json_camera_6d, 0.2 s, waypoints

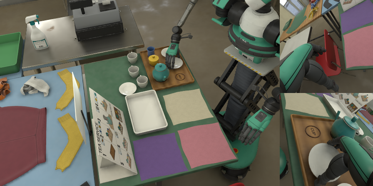R 248 -209 1883, 18 77 61, -50 61 -61, 96, tips 14 -16 121, 21 108 123, 3 110 124, -12 107 122, -28 102 104. L 504 181 1240, 8 68 73, 81 -46 35, 96, tips 15 12 123, 21 -106 124, 4 -106 125, -13 -107 122, -28 -104 102. Base. Camera 1282, -7 -68 -73
{"right": {"position": [0.248, -0.209, 1.883], "rotation": [0.845, 0.201, -0.495, -0.504, 0.607, -0.614], "gripper": 0.096, "thumb": [0.014, -0.016, 0.121], "index": [0.021, 0.108, 0.123], "middle": [0.003, 0.110, 0.124], "ring": [-0.012, 0.107, 0.122], "little": [-0.028, 0.102, 0.104]}, "left": {"position": [0.504, 0.181, 1.240], "rotation": [-0.578, -0.564, 0.590, 0.813, -0.464, 0.352], "gripper": 0.096, "thumb": [0.015, 0.012, 0.123], "index": [0.021, -0.106, 0.124], "middle": [0.004, -0.106, 0.125], "ring": [-0.013, -0.107, 0.122], "little": [-0.028, -0.104, 0.102]}, "base": [0.000, 0.000, 0.000]}

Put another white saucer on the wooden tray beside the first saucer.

{"right": {"position": [0.248, -0.206, 1.886], "rotation": [0.845, 0.202, -0.495, -0.504, 0.607, -0.614], "gripper": 0.095, "thumb": [0.013, -0.005, 0.125], "index": [0.020, 0.109, 0.122], "middle": [0.004, 0.106, 0.125], "ring": [-0.012, 0.104, 0.123], "little": [-0.028, 0.103, 0.103]}, "left": {"position": [0.505, 0.181, 1.240], "rotation": [-0.578, -0.564, 0.590, 0.813, -0.465, 0.352], "gripper": 0.096, "thumb": [0.015, 0.012, 0.123], "index": [0.021, -0.106, 0.124], "middle": [0.004, -0.106, 0.125], "ring": [-0.013, -0.107, 0.122], "little": [-0.028, -0.104, 0.102]}, "base": [0.000, 0.000, 0.000]}
